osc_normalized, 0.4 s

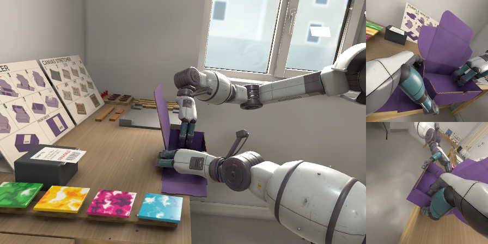R 756 -96 868, 1 0 -100, 1 100 0, 17, tips 22 38 152, 30 75 154, 6 75 154. L 756 97 864, 6 -85 -53, -100 -2 -8, 119, tips 21 17 149, 30 -141 146, 5 -136 152. Base. Camera 798 867 1227, -2 -96 -28, -99 -1 10

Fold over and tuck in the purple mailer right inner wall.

[-0.005, -0.015, 0.001, 0.000, 0.000, 0.000, 1.00, -0.002, 0.035, -0.011, 0.000, -0.029, -0.007, 0.005, -0.030, -0.011, 0.000, 0.000, 0.000, 0.000, 0.000, 0.000, -1.00, 0.000, 0.000, 0.000, 0.000, 0.000, 0.000, 0.000, 0.000, 0.000, 0.000, 0.000, 0.000]
